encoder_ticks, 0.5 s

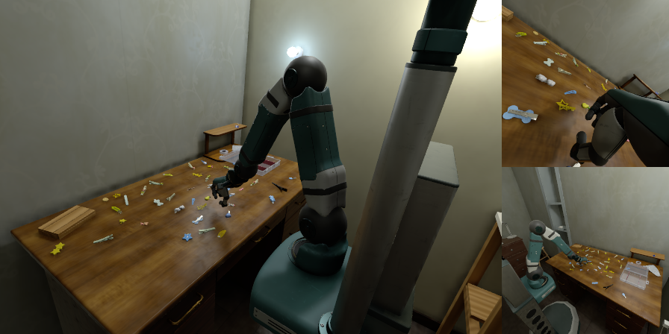R joints 20 15 138 -16 4, 487 -137 786, 10 1 -100, 91 -40 8, 15, tips 17 26 106, 17 68 107, 6 43 74. Torso joints 484. Base. Camera -67 573 1342, 47 -79 -41, -84 -54 8
2276,2224,3622,1870,2099,15,17,26,106,17,68,107,6,43,74,484,0,0,2048

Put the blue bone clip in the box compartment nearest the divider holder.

2161,2200,3662,1879,1962,15,17,25,106,17,68,107,6,43,74,484,0,0,2048
